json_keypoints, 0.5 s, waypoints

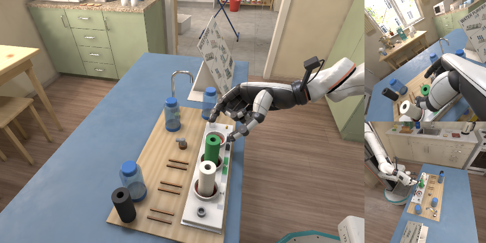R 562 -159 200, 55 63 -55, 71 -70 -8, 44, tips 22 21 176, 21 112 178, 9 62 105, -14 57 94, -30 56 84. Base. Camera 543 294 606, 22 -72 -66, -96 -28 -2
{"arm": {"points": [495.4, -234.0, 265.4, 538.9, -136.3, 202.3, 584.6, -181.3, 196.9], "thumb": [21.7, 21.1, 176.4], "index": [21.4, 111.8, 177.6], "middle": [8.8, 61.8, 105.2], "ring": [-14.0, 56.9, 94.1], "little": [-30.1, 55.6, 84.4]}, "base": [0.0, 0.0, 0.000]}

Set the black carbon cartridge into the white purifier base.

{"arm": {"points": [566.6, -219.3, 261.1, 555.2, -100.4, 226.7, 607.2, -122.2, 195.0], "thumb": [21.6, 21.0, 176.4], "index": [21.4, 112.4, 177.5], "middle": [8.8, 61.9, 105.0], "little": [-30.5, 55.4, 84.7]}}
